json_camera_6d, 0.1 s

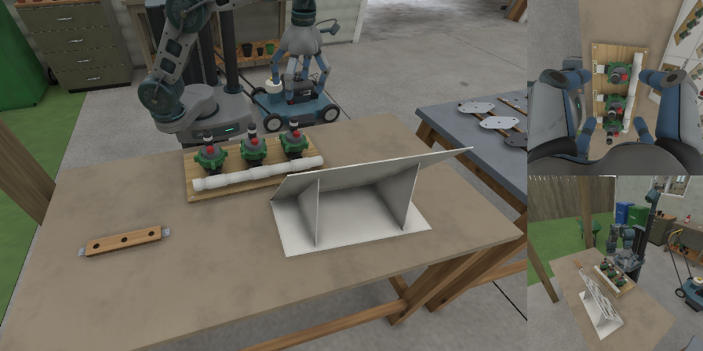R 98 -266 775, 1 70 72, -42 65 -63, 110, tips 0 -64 157, 64 0 158, 0 64 158, -64 0 157. Base. Camera 647, -1 -70 -72
{"arm": {"position": [0.098, -0.266, 0.775], "rotation": [0.909, 0.296, -0.294, -0.417, 0.654, -0.631], "gripper": 0.110, "thumb": [0.000, -0.064, 0.157], "index": [0.064, 0.000, 0.158], "middle": [0.000, 0.064, 0.158], "ring": [-0.064, 0.000, 0.157]}, "base": [0.000, 0.000, 0.000]}

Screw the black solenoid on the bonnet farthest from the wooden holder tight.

{"done": true}
